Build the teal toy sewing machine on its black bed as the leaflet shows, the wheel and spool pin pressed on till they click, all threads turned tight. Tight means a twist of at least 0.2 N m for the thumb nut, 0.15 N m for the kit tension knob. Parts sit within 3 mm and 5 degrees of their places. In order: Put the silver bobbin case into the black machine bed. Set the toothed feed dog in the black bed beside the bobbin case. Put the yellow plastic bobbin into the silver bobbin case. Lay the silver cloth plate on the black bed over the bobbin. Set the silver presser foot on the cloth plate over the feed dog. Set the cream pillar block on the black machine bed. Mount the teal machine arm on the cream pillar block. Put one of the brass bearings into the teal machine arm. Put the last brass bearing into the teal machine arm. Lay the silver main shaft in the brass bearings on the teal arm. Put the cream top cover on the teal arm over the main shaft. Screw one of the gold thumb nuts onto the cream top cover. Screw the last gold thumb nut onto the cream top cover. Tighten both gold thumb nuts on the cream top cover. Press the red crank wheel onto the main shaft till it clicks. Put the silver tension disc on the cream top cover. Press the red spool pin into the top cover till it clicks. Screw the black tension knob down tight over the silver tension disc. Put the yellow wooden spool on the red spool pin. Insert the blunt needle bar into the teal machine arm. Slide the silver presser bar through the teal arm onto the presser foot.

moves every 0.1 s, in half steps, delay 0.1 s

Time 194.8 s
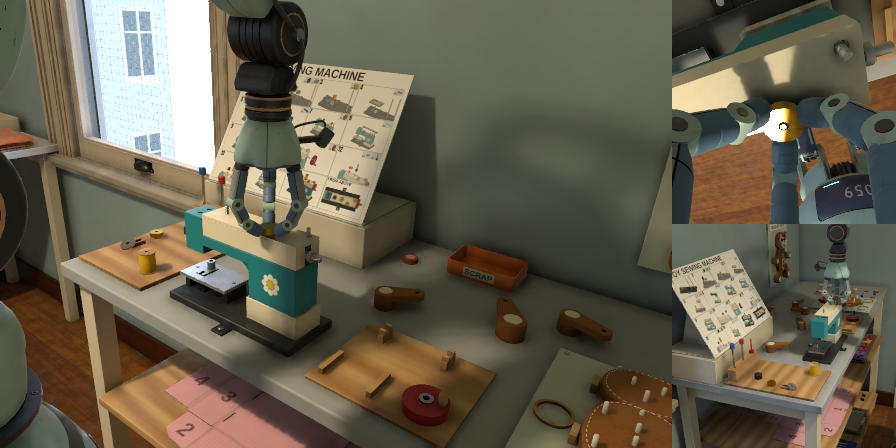C522 R480568417499600501487501401019t500482645i515509645m485509645e448445362

R500498503500540500500
hold
hold
Rt500515493i483487489m516487490
R501498502500488500500t500505498i494495497m506495497
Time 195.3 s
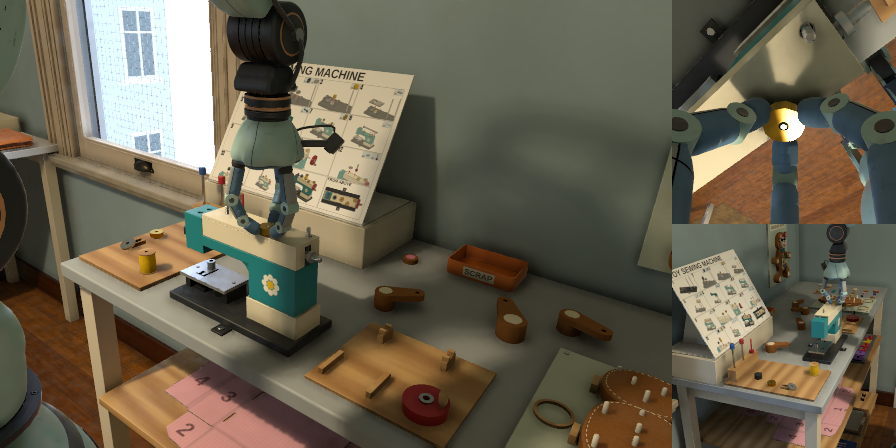C522 R479568417500600501469500405019t500482645i515509645m485509645e448445362

R501496502502450499500t500499500i501500500m499500500
R500494503502410499500t500497500i503501500m498502500
R498492501499394498500t500496500i504501500m497502500
R500492500499390498500
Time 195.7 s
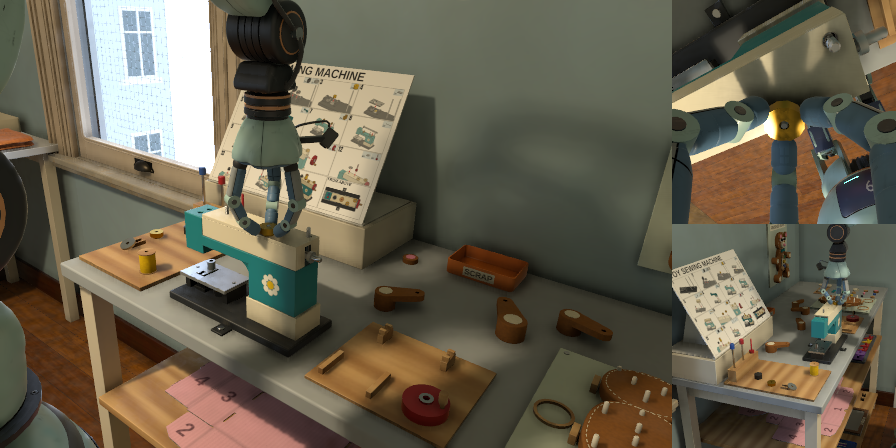C522 R480567417500600501514501401025t500480646i518511646m483510646e447445362

R500496500500390500500t500498500i502501500
R500500500500390500500t500498500i502501500m498501500
R500502500500390500500t500498500i502501500m497501500
R500500500499390498500t500498501m497501501
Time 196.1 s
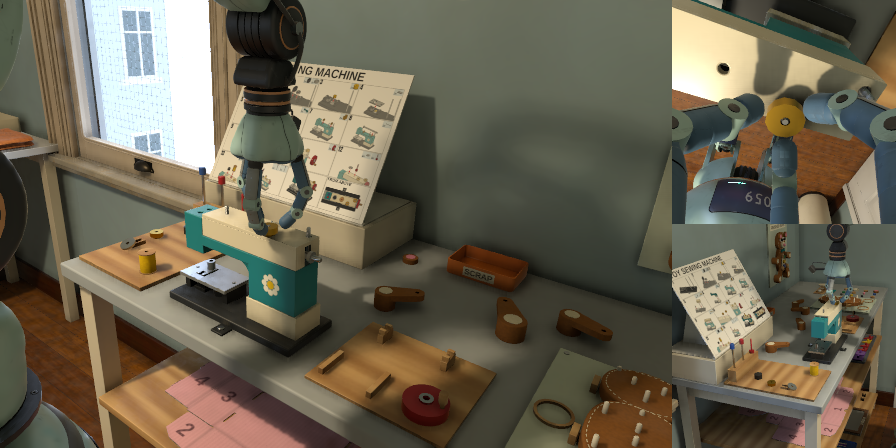C522 R479566417500600501582501443031t500476646i520512646m480512646e447444362

R502500499499390498500i502501501
R500500500500388500500
R500500500500390500500t500499500
R500500500500390500500
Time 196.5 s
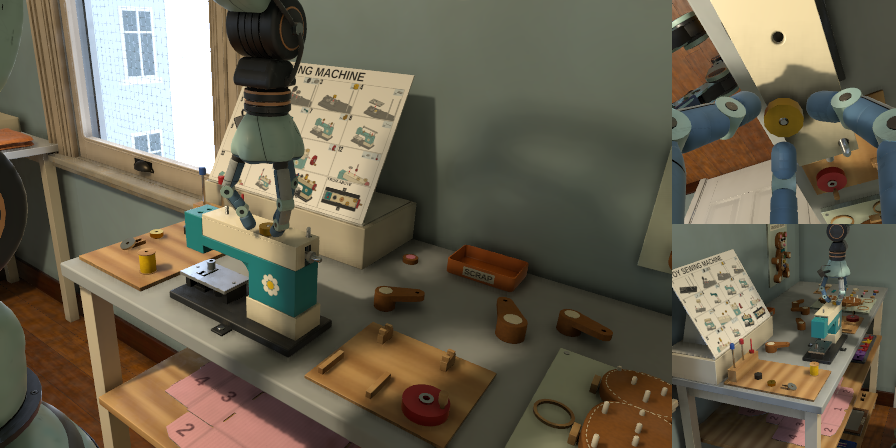C522 R479566417500600501598500521035t500475647i522513647m478513647e447444361

R500500500499390498500
R500500500499392498500
R500500500500390500500
R500500500500388500500
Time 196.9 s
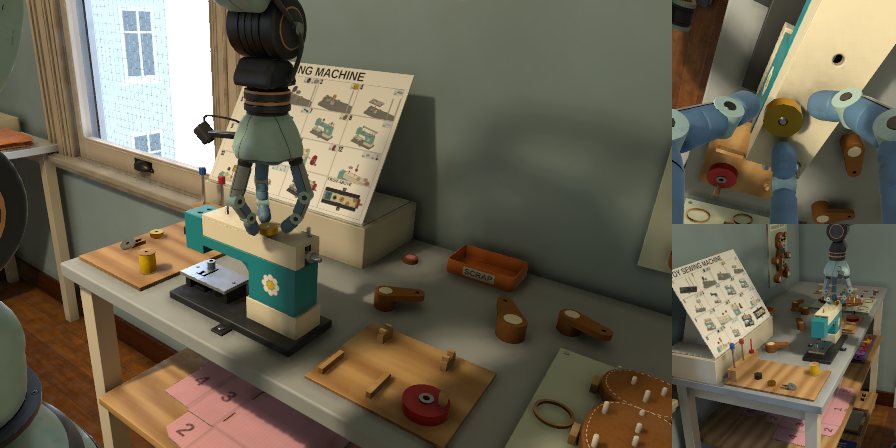C522 R479566417500600501550500586036t500474647i522513647m478513647e447444362

R500500500500392500500
R500500500500392500500
R500500500500392497500
R500500500500390497500
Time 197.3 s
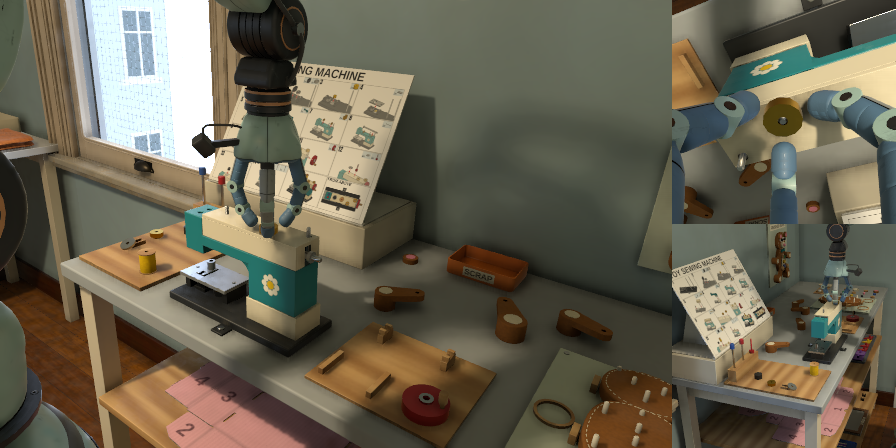C522 R480566417499600501471499596036t500474647i522513647m478513647e447444361

R500500500499390498500
R500500500500392500500
R500502500500390500500
R500504500499392498500
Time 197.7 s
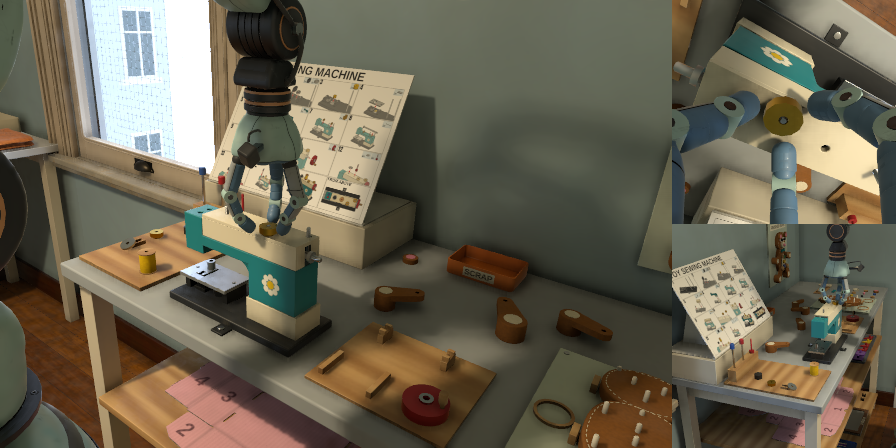C522 R480566417499600501410499544036t500474647i522513647m478513647e447444362

R500506500499390498500
R500506500500398500500
R500504500502438499500
R500500500502478499500
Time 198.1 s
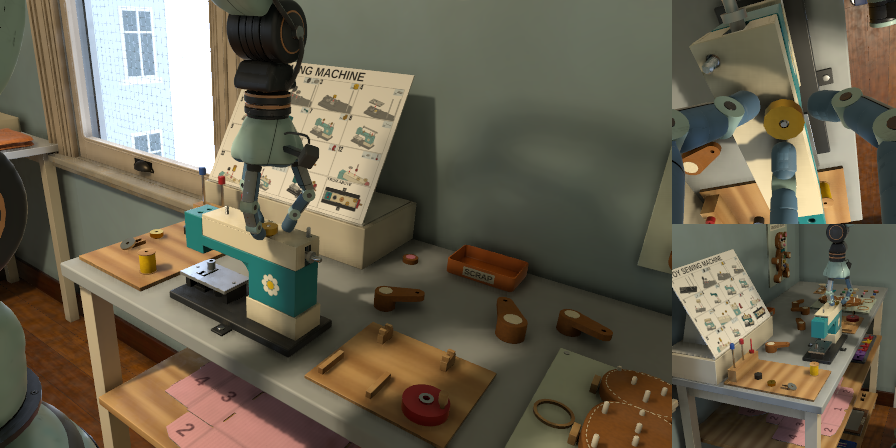C522 R480568417500600501405500468036t500474647i522513647m478513647e448445362

hold
hold
R500502500t500505500i495497500m505497500
hold
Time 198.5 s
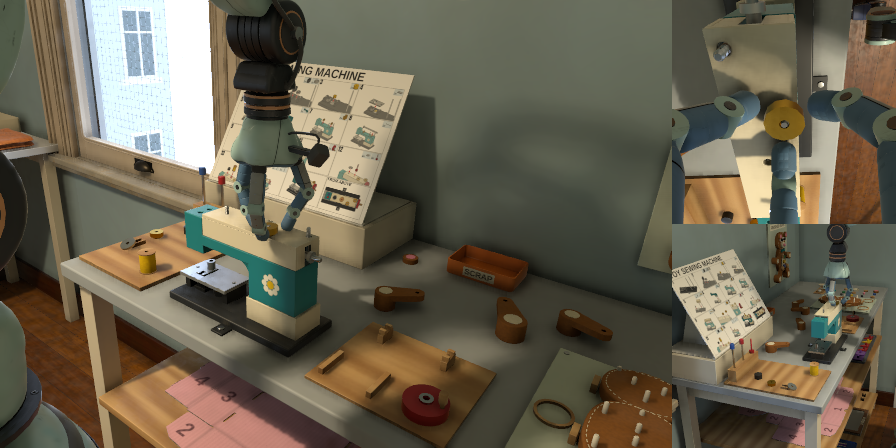C522 R480568417500600501406500466031t500476647i520512647m480512647e447445362

R500502497t500505500i495497500m505497500
R500502497t500505500i495497500m504498500
R500502500t500504499i495497498m505497498
Rt500509496i488493494m512493494
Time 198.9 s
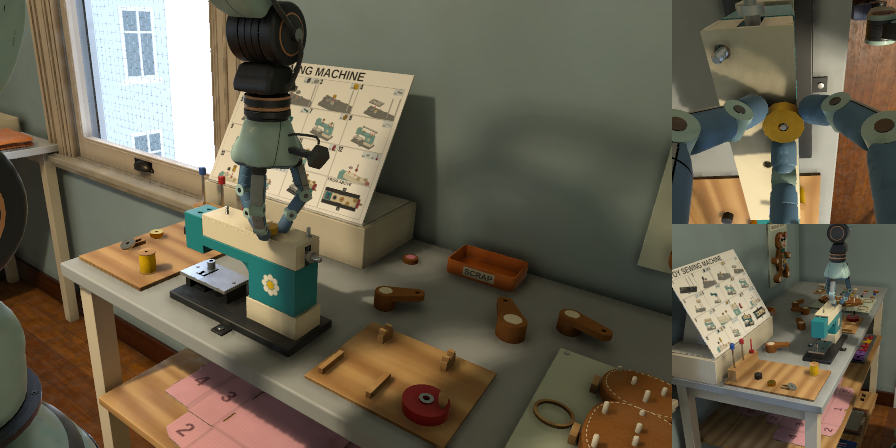C522 R480568417500600501406500466022t500480647i516509647m483509647e448445362

R500502500500506500500t500514493i482490489m518490489
R500502500500518500500t500514493i482490489m518490489
R500500500498554501500
R500500500498590501500m517490490
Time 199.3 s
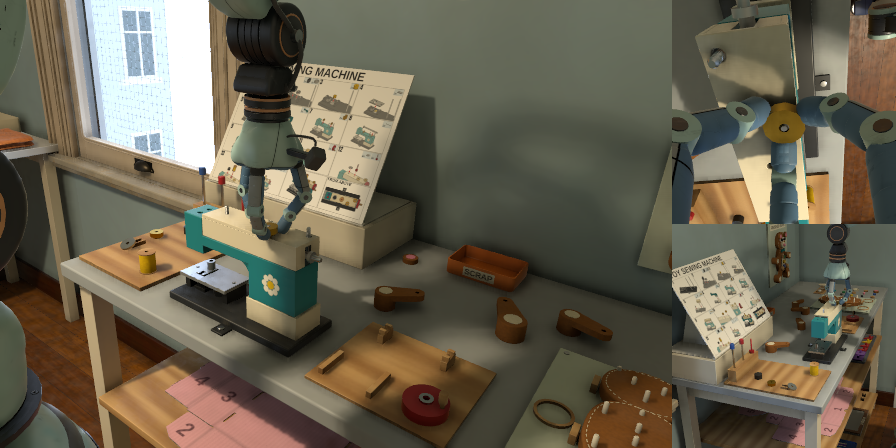C522 R480568417500600501401500484020t500481646i516509646m485509646e448445363

R500500500501606502500t500514493i481490488m518490489
R499500498501610502500t500516491i478488486m521488487
R499500498500608500500t500518490i476487484m523487485
R500500500500608500500t500519490i475486483m524486484
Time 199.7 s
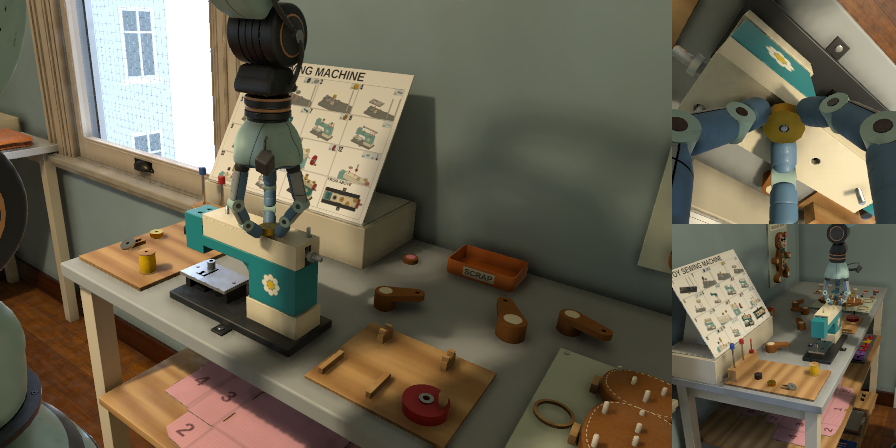C522 R480568417500600501420500560020t500482645i515509646m484508646e448445363

R500498500501610502500
R500498500501610502500m524487484
R500500500501610502500i473490483m523485484
R500498500501610502500t500516492i475494486m519483486
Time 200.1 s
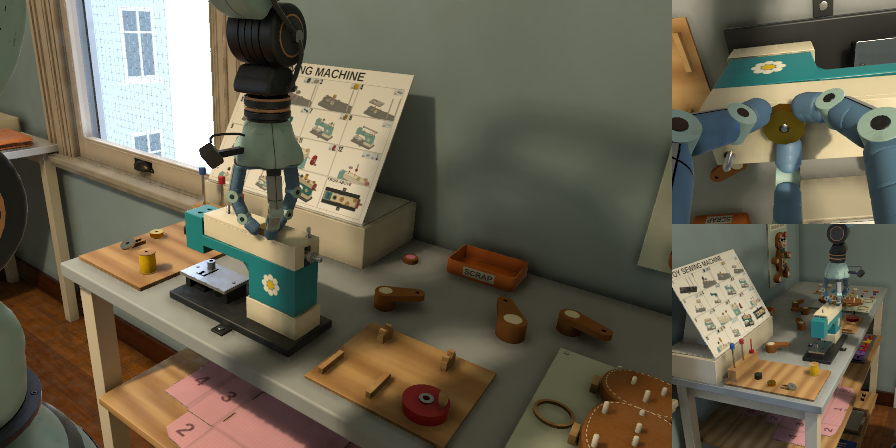C522 R480568417500600501489499599019t500483645i517504645m487512645e448445362

R500498500500612503500t500518491i473494485m521481484
R500498500498610501500i472494484
R500498500500608500500i472494484m521480484
R500498500500608500500i472495484
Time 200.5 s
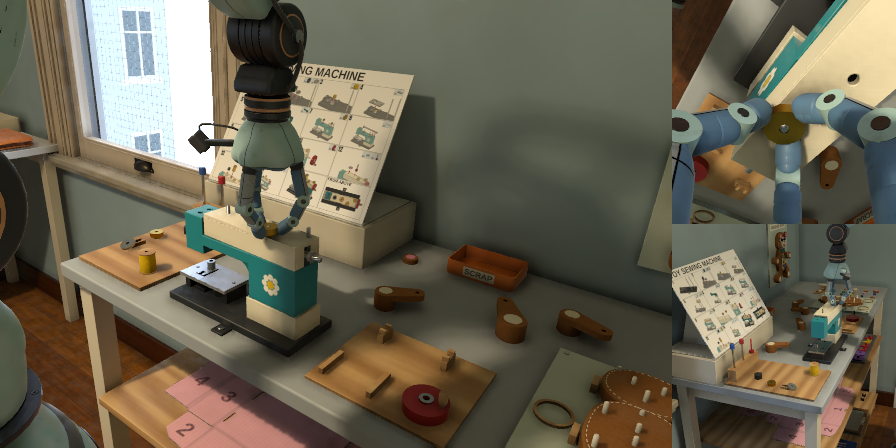C522 R479568417500600500566500575019t500483645i516505645m486511646e448445363

R502498499501610502500t500512494i478499490m514483490
R502498499501610502500i478499489m515483489
R502500499501612502500t500515492i475497487m518481486
R500500497500602500500t500517491i473496485m521480484
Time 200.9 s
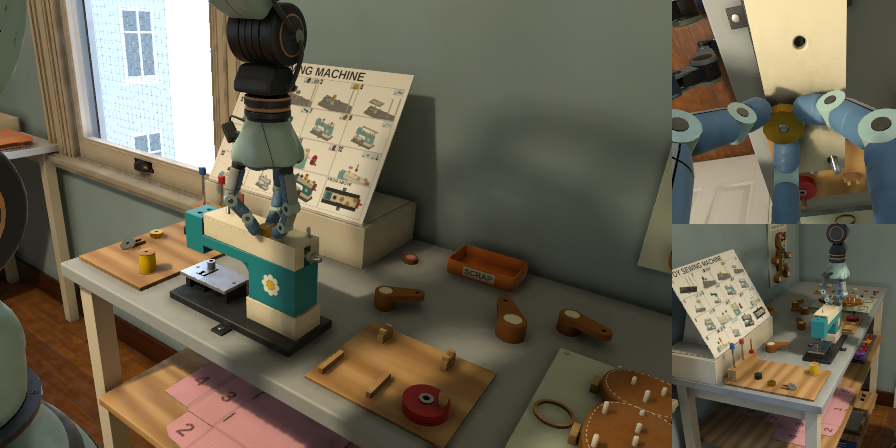C522 R480568417500600501600500503019t500482645i516506646m485511646e448445363

R500500497500566500500t500518490i472496484m521479483
Ri471496483
hold
hold
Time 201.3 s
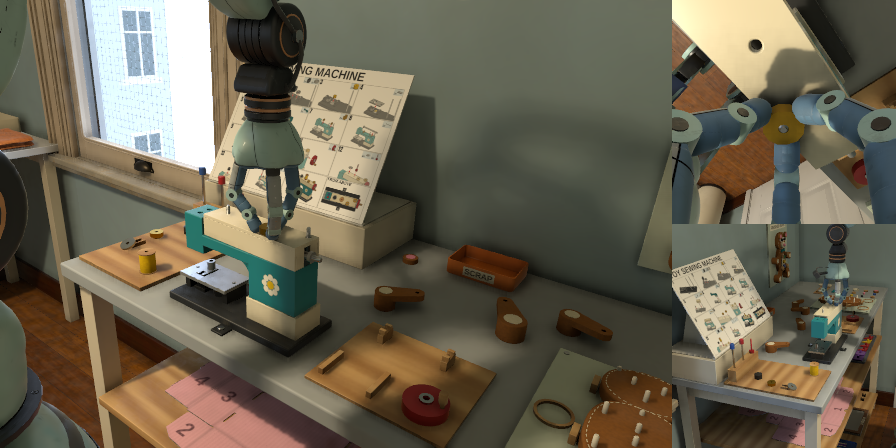C522 R480568417500600501597500475019t500483645i516506645m486511646e448445363

R503498497500508500500t500524485i464492475m528474474
R505498496500518500500t500526484i462491473m530473472
R505498496500524500500i462492473m530473471
R503498495501528502500
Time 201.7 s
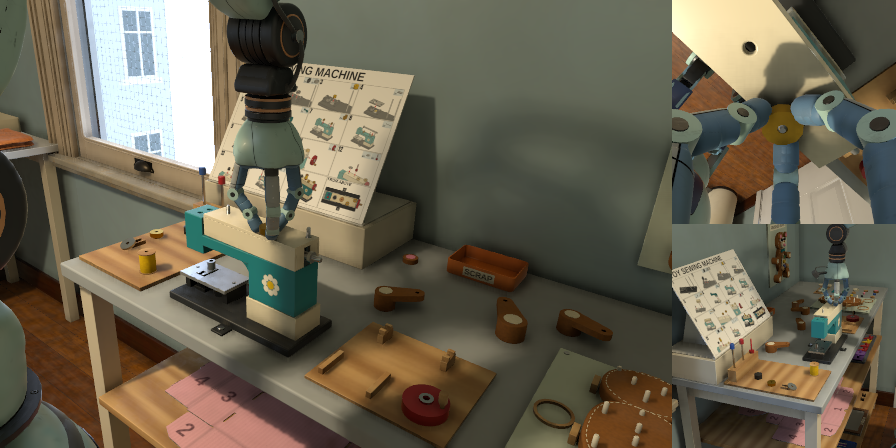C522 R480568417500600501593500464018t500483645i515505645m485510646e448445363

R503498495501530502500i463493474m529474472
R503498495500532500500
R503498495500532500500i463494475m529473473
R502498493500530500500
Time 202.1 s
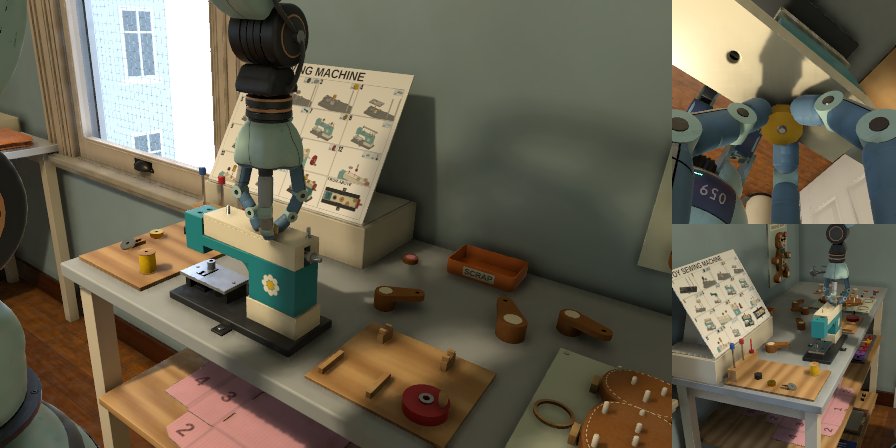C522 R480568417500600501583501445018t500483645i515505645m485510646e448445363

R500498494500520500500
Rt501526484i463496475
hold
Rt501525484i463497475m528472473
R502498493500502500500
R502498493500510500500
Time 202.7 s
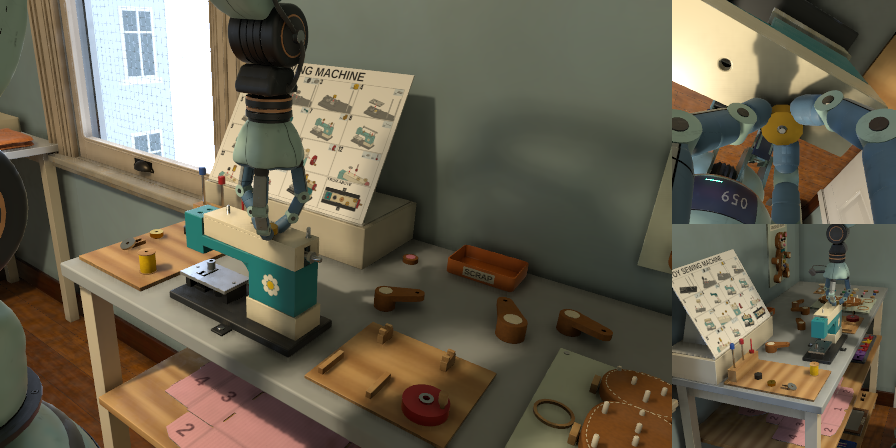C522 R480568417500600501578501438018t500482645i515505645m485510646e448445363

R500498494500520500500t501526483i462497474m530470468
R500498494500522500500t501528483i460497473m532470467
R500498494500524500500t501528482i460497472m531469466
R500498494498524501500t501529482i460495471m531470467
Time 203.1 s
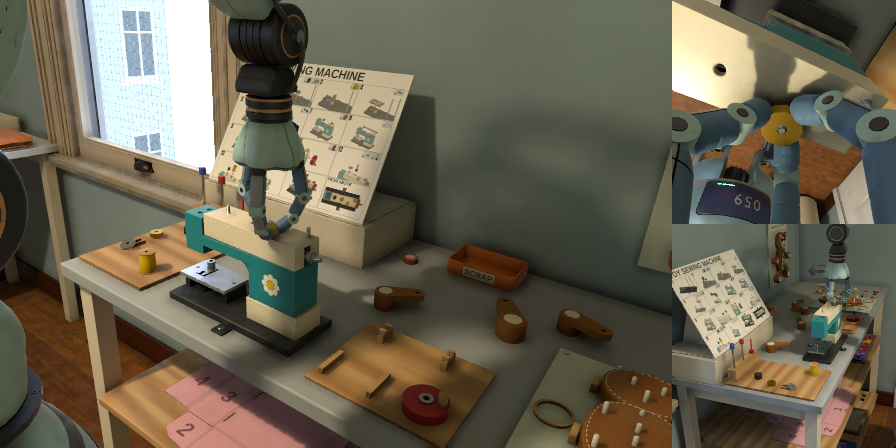C522 R480568417500600501570501428018t500482645i514505645m485510646e448445362

R499498493498522501500t501528482
R499498493500514500500
Rt501528482i460497472
hold
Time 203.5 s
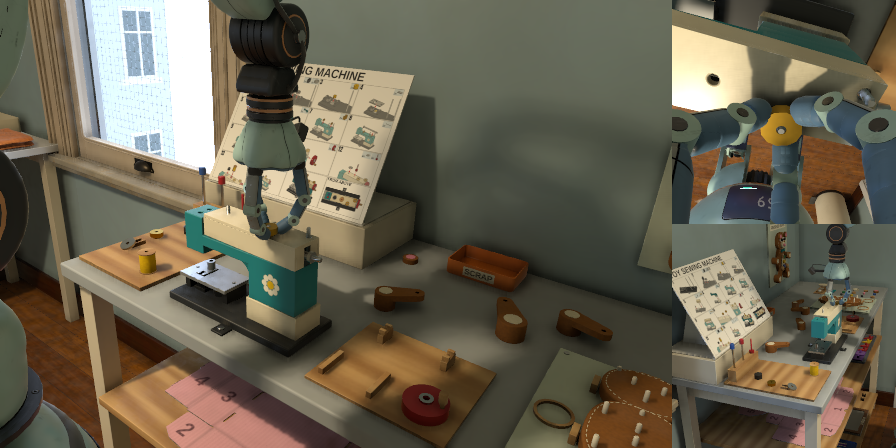C522 R480568417500600501561501420018t500482645i514505645m485510646e448445362

hold
R499498493500510500500
R499498493500518500500t501528482i460498472m531469467
R499500493498522501500
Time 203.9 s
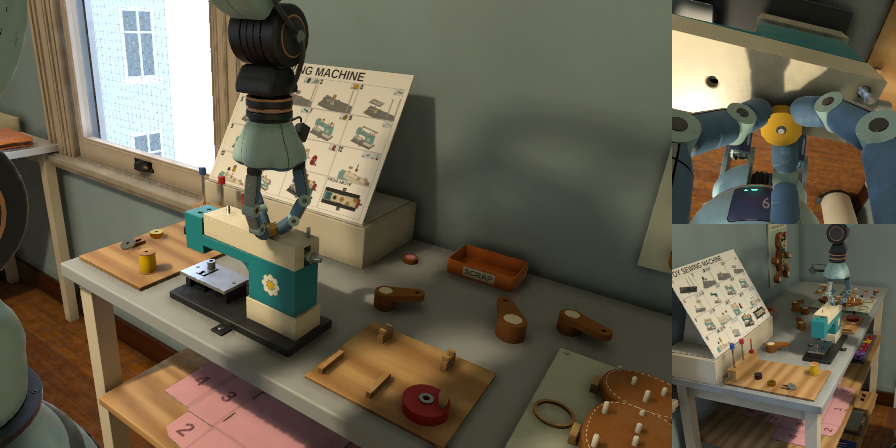C522 R480568417500600501556501417018t500482645i514505645m485510646e448445362

R498500494498524501500
R498498494500524500500
R498500494500522500500t501528482i460499472m530468467
R498500494500514500500
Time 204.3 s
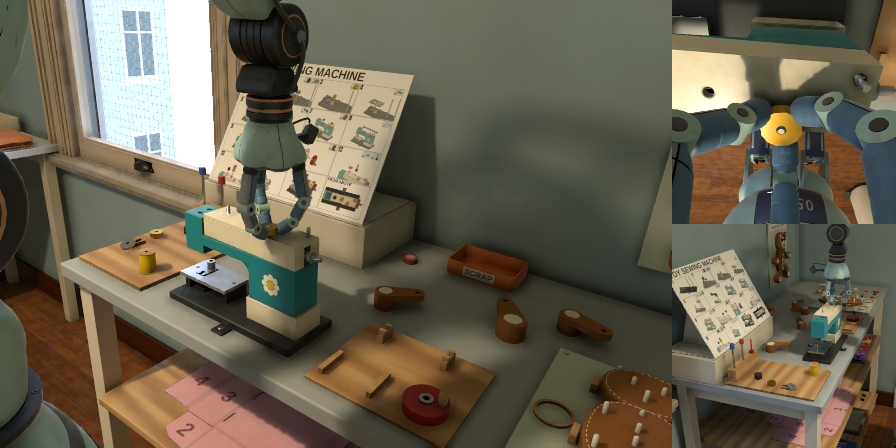C522 R480568417500600501542501409018t500483645i514505645m485510646e448445362

hold
hold
R498500494498510501500
R498500494498518501500
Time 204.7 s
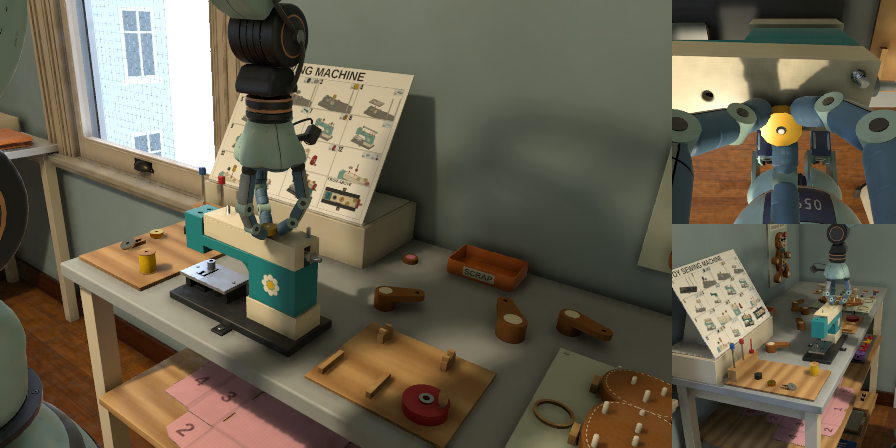C522 R480568417500600501538501407018t500483645i514505645m485510646e448445363

R498500494500520500500t501528482i460500473m530467466
R498500494500520500500
hold
hold
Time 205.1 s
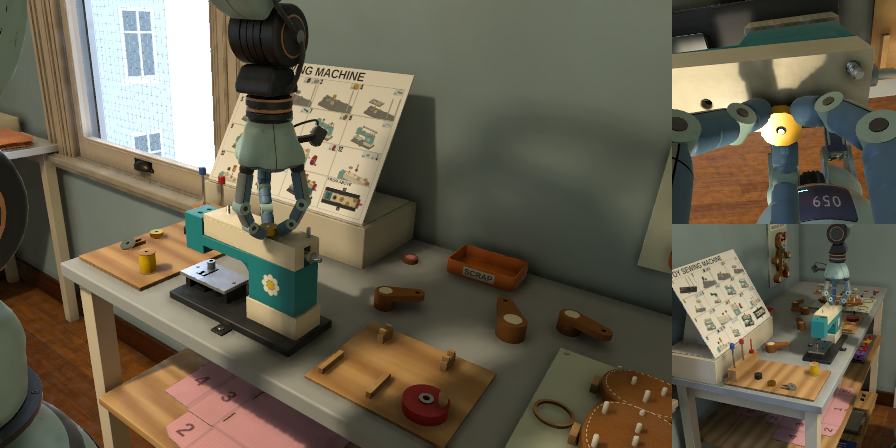C522 R480568417500600501527501404018t500483645i514505645m485510646e448445362

R498500494500504500500
hold
hold
R498500494498510501500
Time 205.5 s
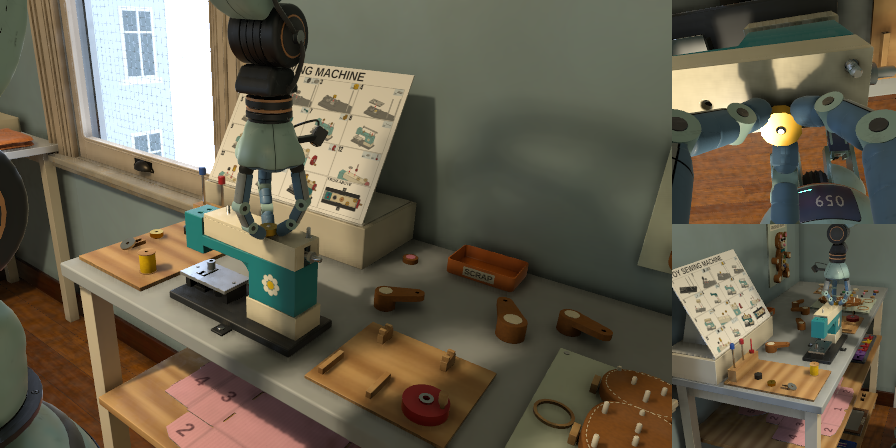C522 R480568417500600501526501404018t500482645i514505645m485510646e448445362

R498500494498518501500t501529481m530466465
R496500495500520500500
R496500495500522500500
R496500495500522500500
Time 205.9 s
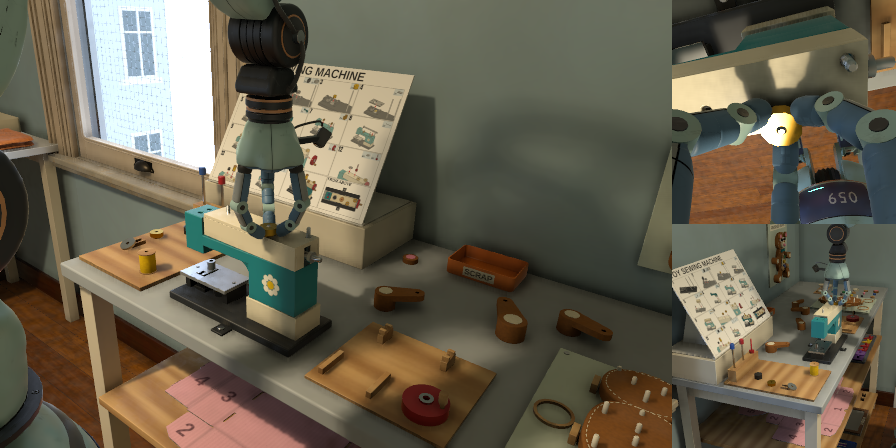C522 R480568417500600501514501401018t500483645i514505645m485510646e448445362

R496500495498520501500
R496500495498514501500t501529481m529465465
hold
Rt501529481i460501474
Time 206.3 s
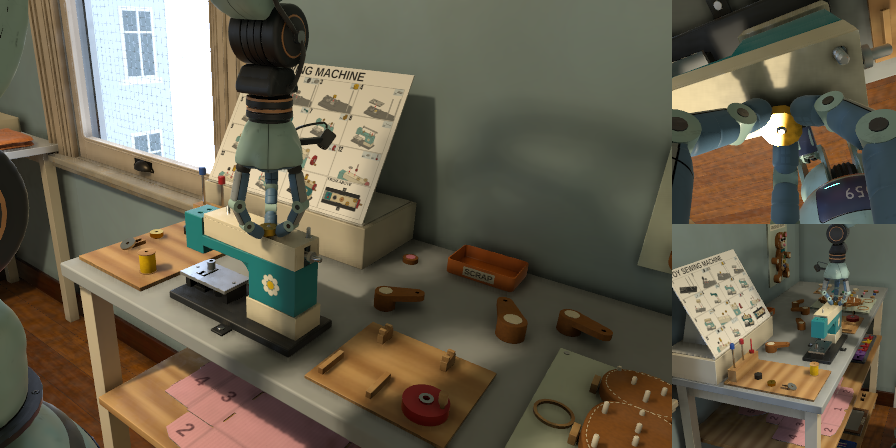C522 R480568417500600501506501400018t500483645i515505645m485510646e448445363

hold
R496500495500502500500t501522487i467500481m527471473
R496498495500496500500t500508496i489498495m509488494
R496496498500490500500t500499500i501501500m499500500
R497496500500492500500t500497500i502503500m497501500
R498494501t500496500i503504500m495502500
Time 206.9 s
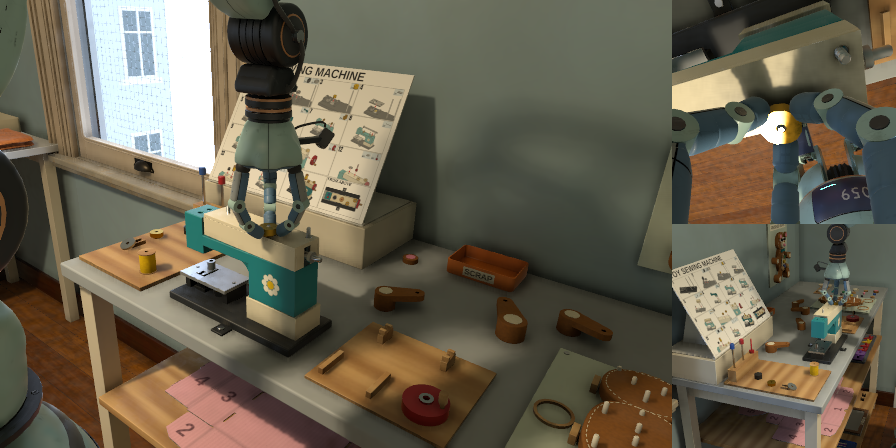C522 R480568417500600501511501401022t500480646i518504646m484511646e448445362

R498490501t500494500i505507500m494502500
R498488501t500496501i505508501
R500486500i503505501
R500484500
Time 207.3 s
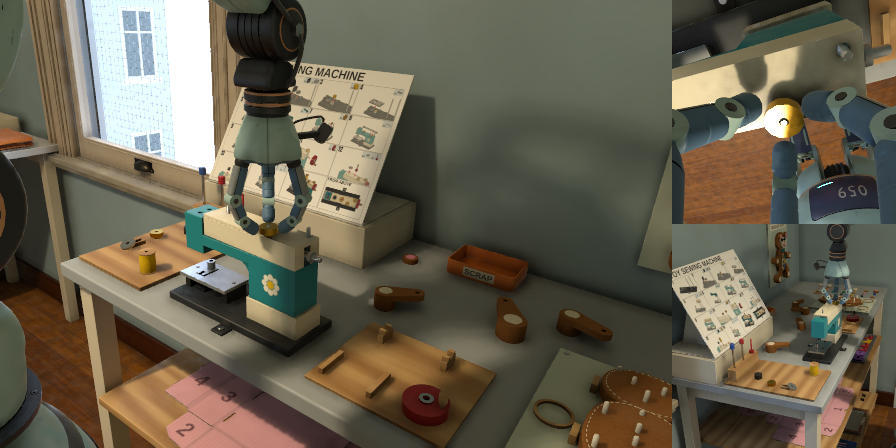C522 R480566417500600501511501401035t500475646i522512646m478513646e447444361

R500486500
R500488500
hold
hold
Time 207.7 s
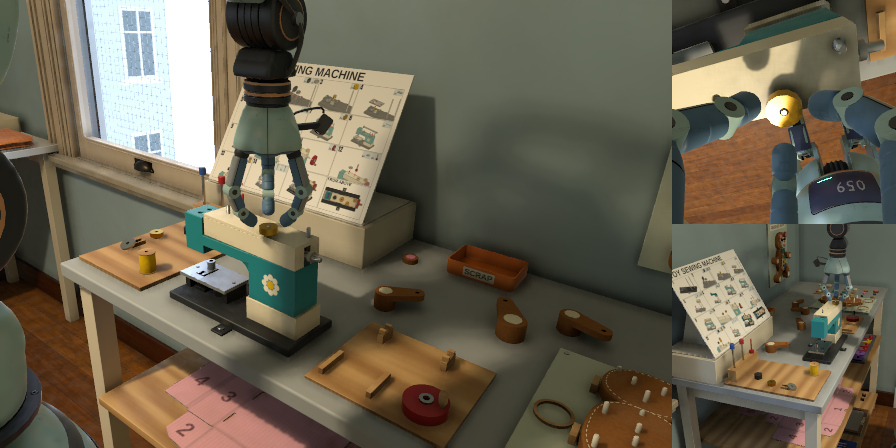C522 R480563417500600501512501401036t500475646i523513647m478513646e446443359

hold
R500490500500496500500t500487500i510506500m489506500
R497480503500494500500t500475500i521512500m479512500
R489476509500490500500t500470500i526515500m474515500
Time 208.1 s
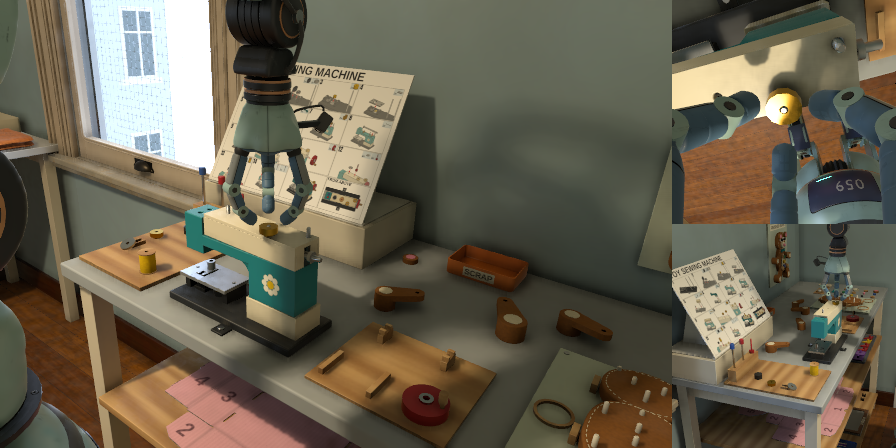C522 R480561417500600501513501401048t500467647i528516647m472516646e445443358

R480478520498486501500t500480500
R469486531498486501500
R461498538500486500500m496502500
R458506540500486500500i501501500
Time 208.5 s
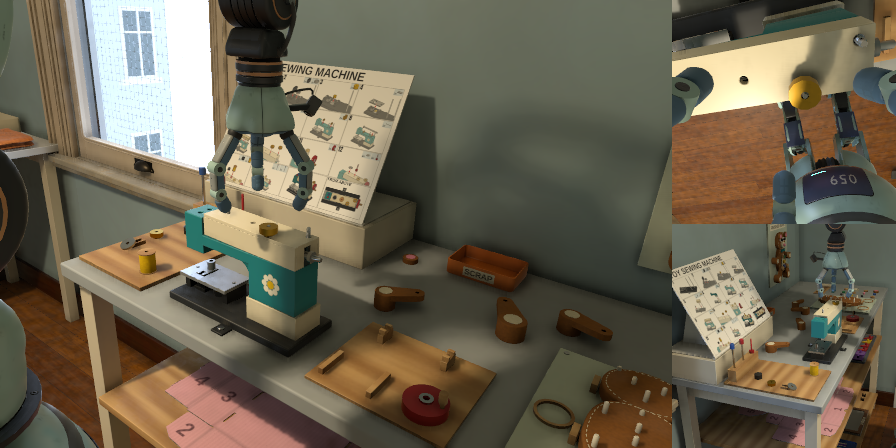C522 R474558422500600500522500403099t500443647i550529647m451529646e444443360

R457510542500486500500
R457512542500486500500
R458514540500486500500
R457514542500486500500
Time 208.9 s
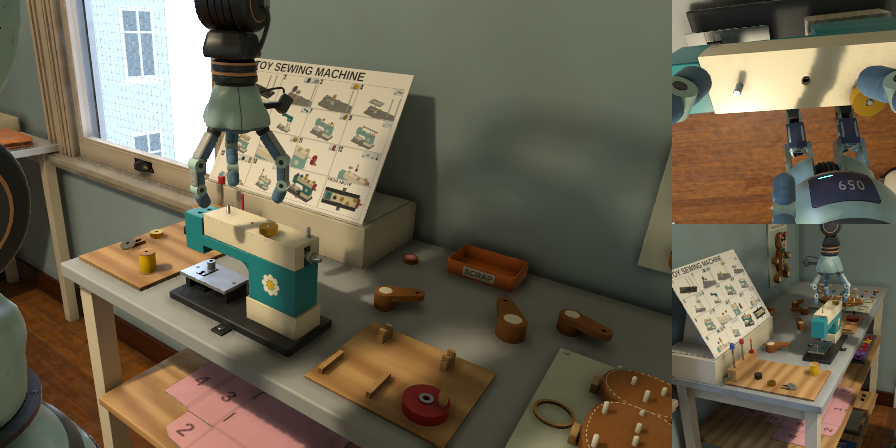C522 R465560431500600500533500406100t500442647i550529647m450529647e443445366

R457512542501486502500
R458512540501486502500
R460514539500486500500
R463522536500486500500
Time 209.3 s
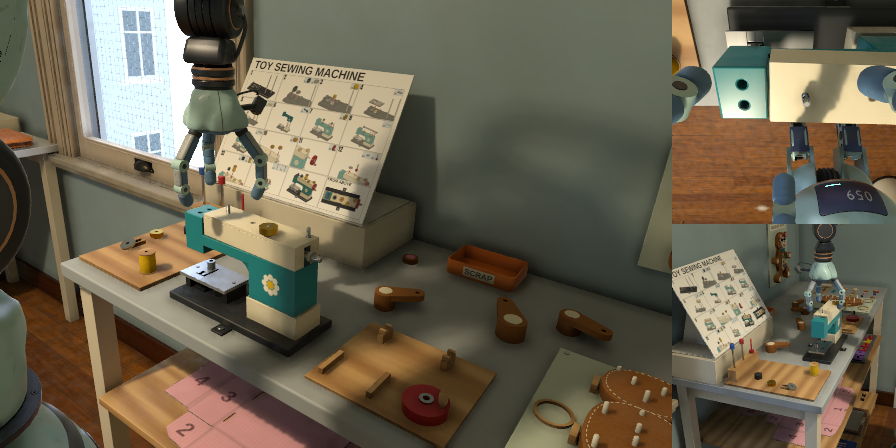C522 R456563439500600500543500410100t500442647i550529647m449529647e442448373

R469532529500486500500
R481534518501488502500
R491532508501490502500
R497526503
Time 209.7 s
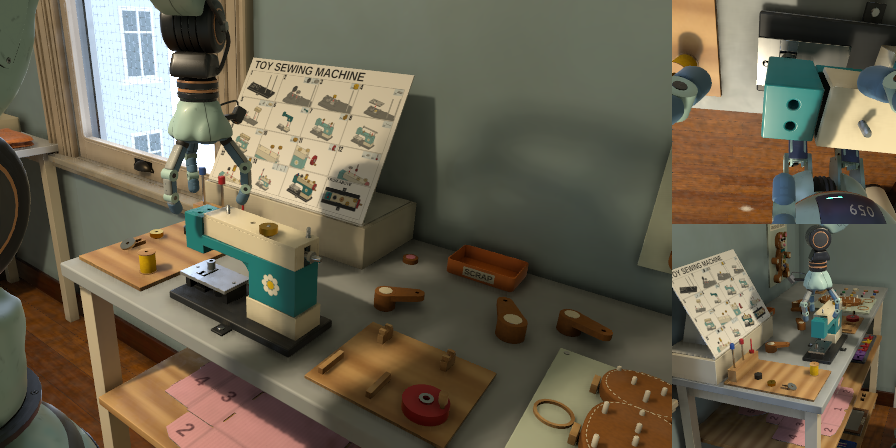C522 R450569445500600499551499414100t500442647i550529647m449529647e442451379

R498518501500498500500
R500510500
hold
hold
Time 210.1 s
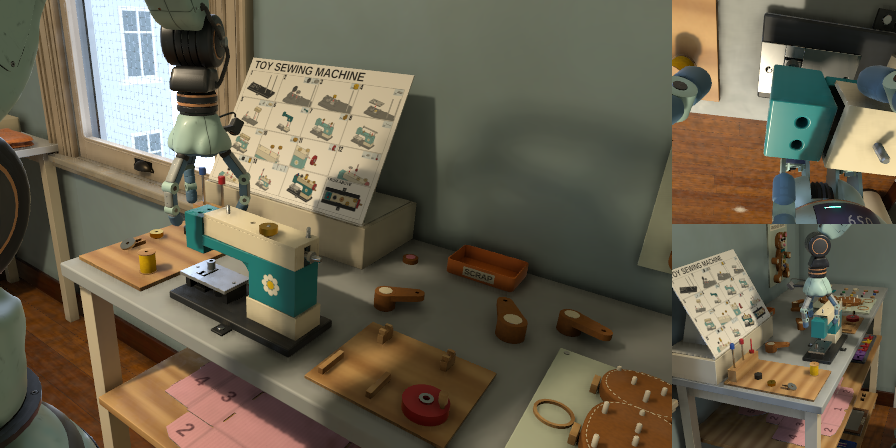C522 R450573445500600499553499415100t500442647i550529647m449529647e442452381

hold
R497500497
R495500494
R495500494
R495500494
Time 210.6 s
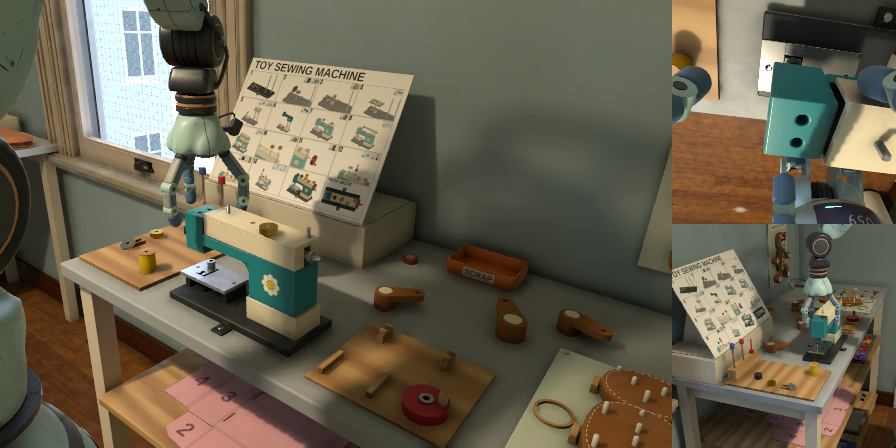C522 R449573444500600499553500415100t500442647i550529647m449529647e441452380

hold
hold
hold
R498500494i498500500
R495500491i497500500
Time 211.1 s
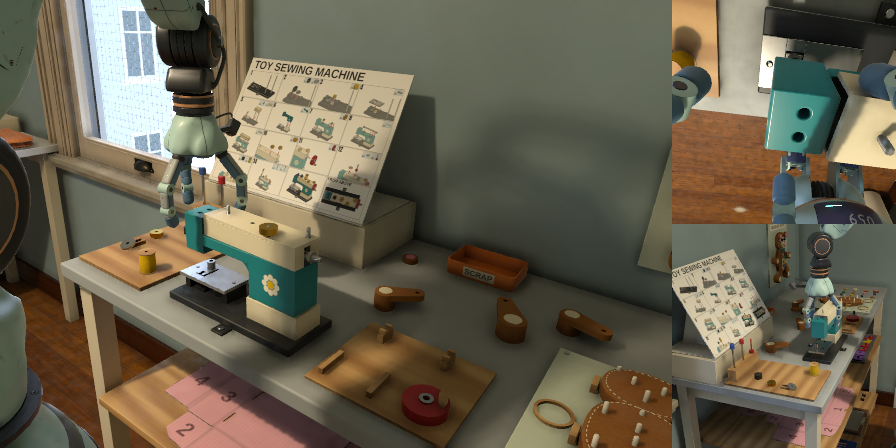C522 R449573444500600499553500415101t500442647i552529647m449529647e441452379

hold
Ri494502500
Ri493502500
Ri492502500
R497500497i492503500
R495500494i491503500
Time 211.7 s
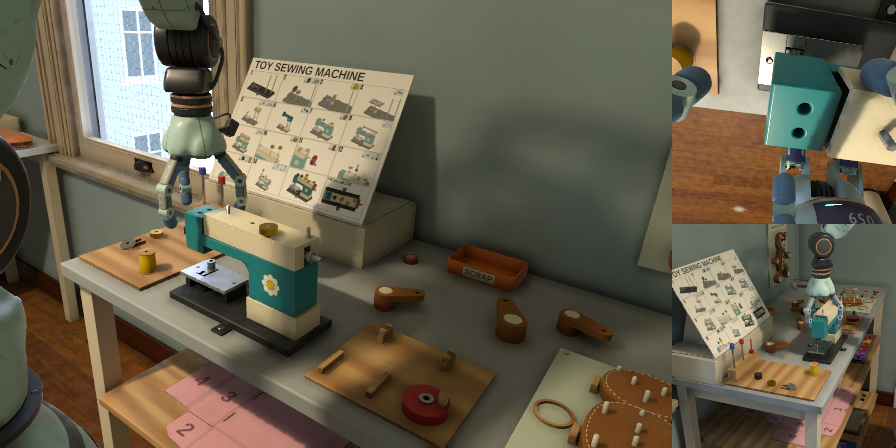C522 R449573443500600499553500415102t500442647i554528646m449529647e441451379

R494500492i490503500
Ri488503500
R496498493
R496498493500502500500i486503501
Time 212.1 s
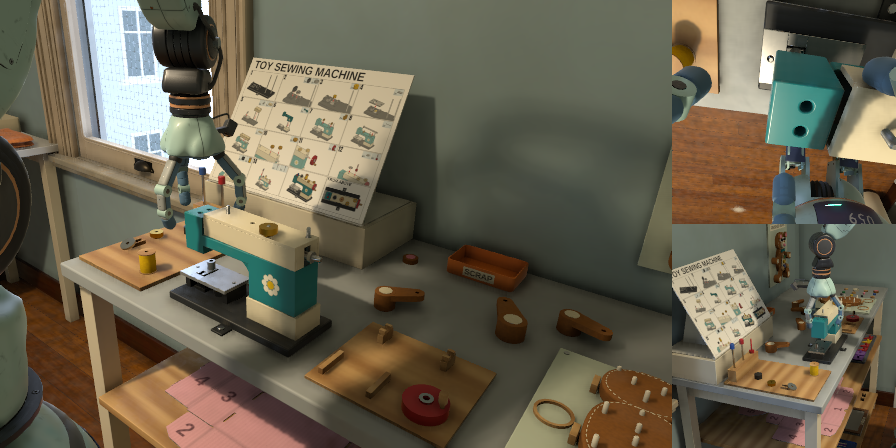C522 R448573442500600500554500416103t500442647i556528646m449529647e441451378

Ri485503501
Ri484504501
R495500491i483504500
R493500488i482504500
Ri480504500
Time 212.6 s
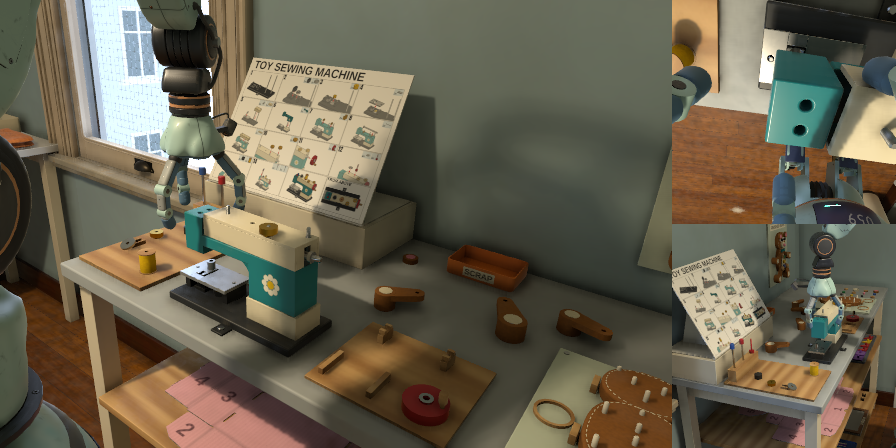C522 R448573442500600500554500416103t500442647i556528646m449529647e441451378

Ri479504500
Ri478504500
Ri477504500
Ri475504499
R497500497i474504499
R501498502i473504499
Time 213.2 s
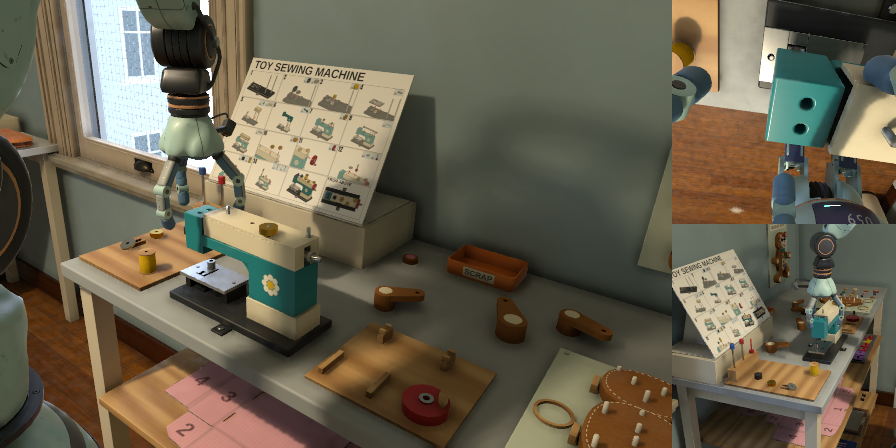C522 R448573442500600500555500416103t500442647i556528646m449529647e441451378

R503492503i473504499
R503484500
R499476498i477503498
R496472495
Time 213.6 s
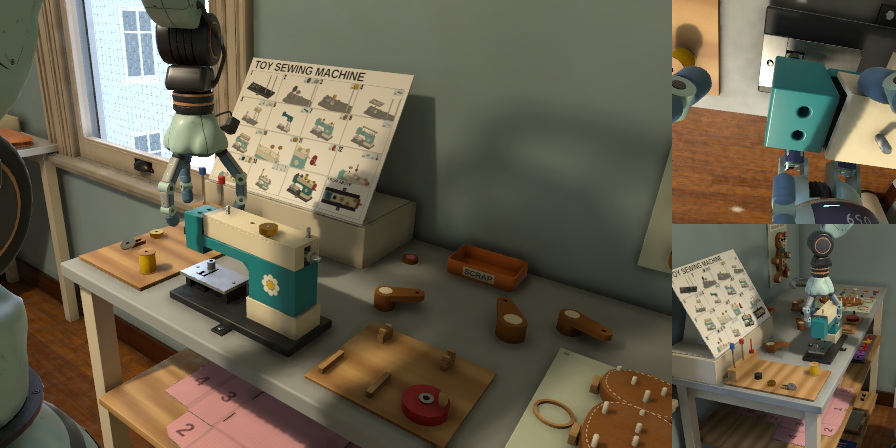C522 R449571444500600500554500416099t500442647i548530647m449529647e441451378

R496480493
Ri483502498
R499498498i506499501
Ri518497502
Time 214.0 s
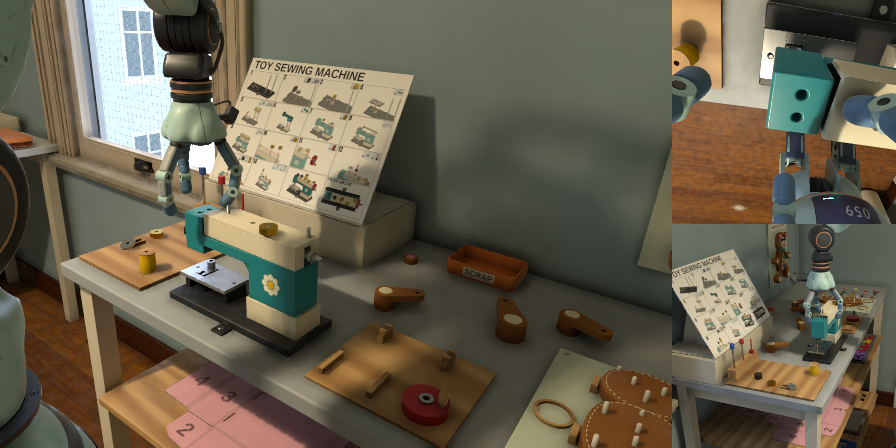C522 R449568443500600500553500415091t500442647i530533645m449529647e441450376

Ri518497501
Ri512498500
R500498500t500508500i496494500m505497500
R500490500500504500500t500514500i491493500m511494500
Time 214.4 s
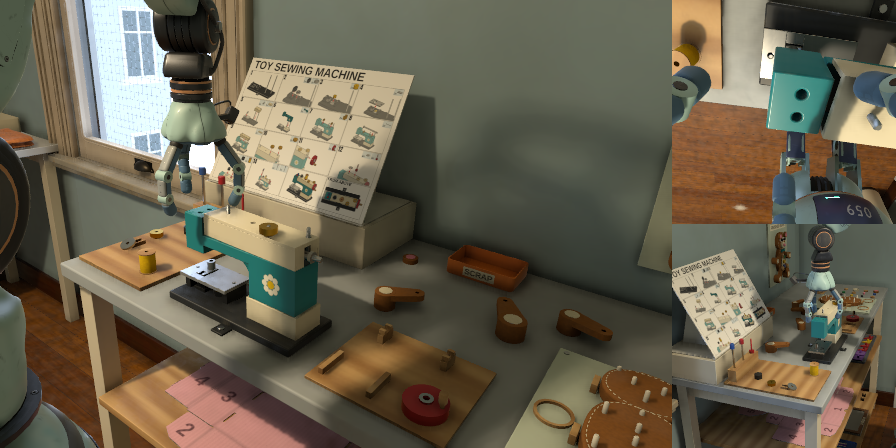C522 R449568443500600500553500415099t500442647i549529647m450529647e441450376

R502482499500508500500i490494500
R506474495500516500500t500510500i490494500m510494500
R512468490500524500500t500511500i490494500m510494500
R525470479500530500500t500512500i489494500m510494500
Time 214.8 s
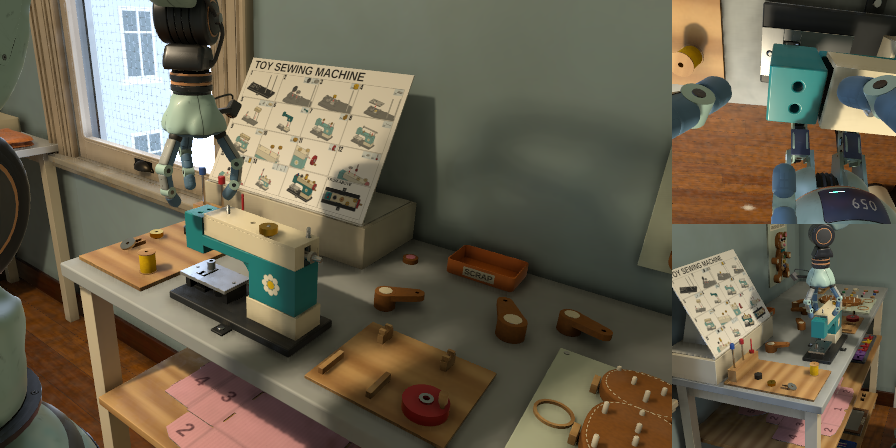C522 R450563442500600500545500411070t500458647i536521647m462522647e441448372

R534476472500532500500t500513500i489494500m510494500
R540486467500530500500t500506500i494496500m510494500
R543494464500526500500t500506500i495497500m504497500
R544496463498524501500i496498500m505497500
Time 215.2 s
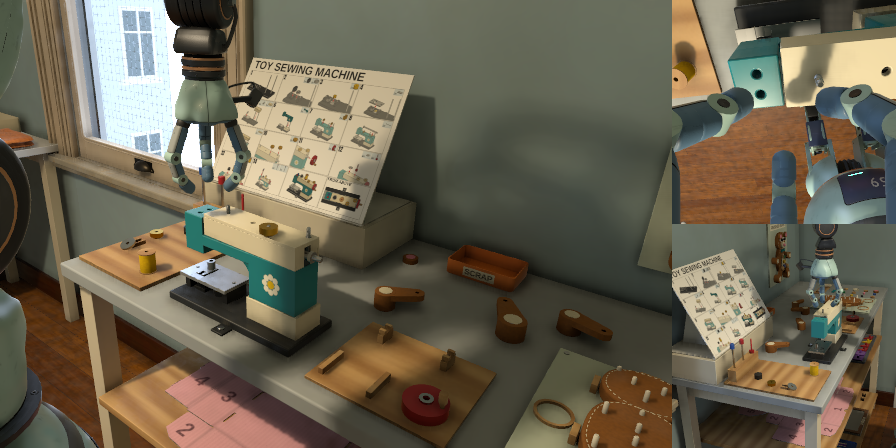C522 R458559435500600500522500402043t500471647i525515647m474515647e442445366

R544500463498526501500t500505498i494497498m505497498
R544500463499526498500t500513495i484490493m517491493
R544500463499526498500t500500501i500499500m501500500
R544500463500526500500t500496502i504502502m497502502
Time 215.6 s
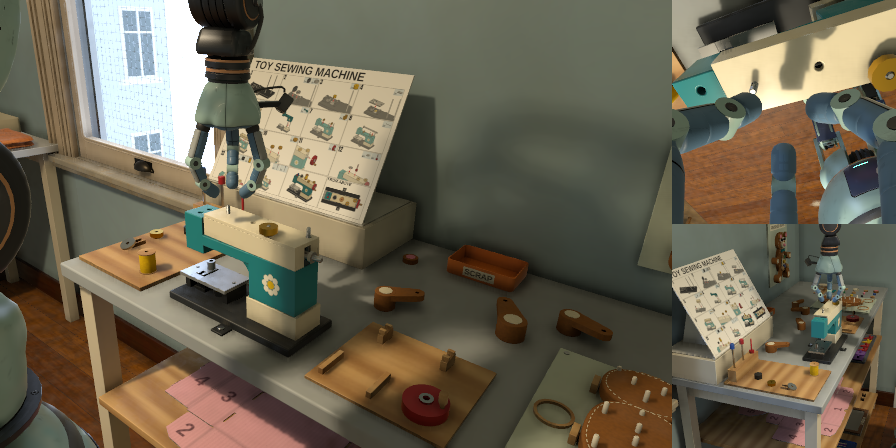C522 R467558428499600500505500400021t500480644i515509643m484509643e443444362

R543500464500526500500
R541500465499526498500
R538504468499526498500
R531514474500524500500i501501500
